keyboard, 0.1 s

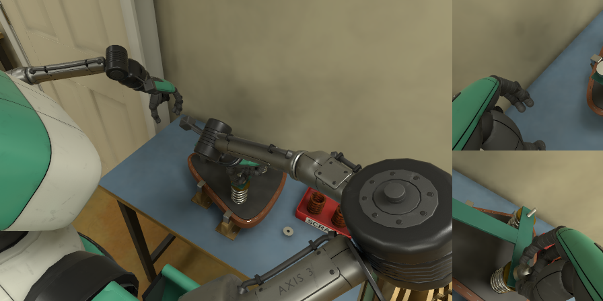R 49 542 476, 1 100 -1, 71 0 70, 4, tips 14 30 124, 24 65 125, 4 34 115, -10 41 58, -22 41 53. L -164 514 696, 0 100 1, -71 1 -71, 50, tips 15 -14 124, 24 -79 126, 7 -79 125, -10 -40 66, -22 -39 60. Base. Camera 1514, 2 69 73, 100 -2 0

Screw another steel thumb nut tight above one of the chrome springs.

R> e1 x4 thumb 0 -3 1 index 1 2 1 middle 0 0 1
